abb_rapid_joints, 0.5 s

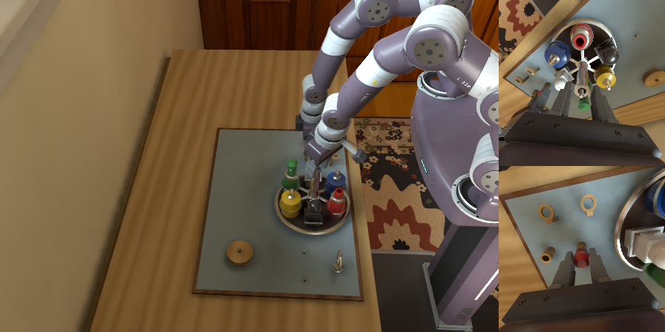R joints -3 23 57 82 0 18 3, 400 -171 869, 0 0 -100, 0 100 0, 28. L joints -26 16 35 103 12 16 -31, 395 10 979, 13 -13 -98, 71 70 0, 37. Torso joints 780. Base. Camera 506 795 1873, 5 -66 -75, -100 -5 -3
T_ROB_R: MoveAbsJ [-3.2,23.0,57.4,82.0,0.0,17.5,3.3], vmax, fine, tool0;
T_ROB_R: g_MoveTo 28.4;
T_ROB_L: MoveAbsJ [-26.2,16.1,35.3,102.5,12.3,16.5,-30.8], vmax, fine, tool0;
T_ROB_L: g_MoveTo 37.0;
Set_torso [779.5];
Set_base [0.0,0.0,0.0];

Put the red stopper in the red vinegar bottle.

T_ROB_R: MoveAbsJ [-9.6,6.8,57.7,91.5,-0.1,24.0,9.8], vmax, fine, tool0;
T_ROB_R: g_MoveTo 15.4;
T_ROB_L: MoveAbsJ [-19.2,8.0,38.1,106.6,19.3,19.3,-53.1], vmax, fine, tool0;
Set_base [0.0,-0.1,0.0];
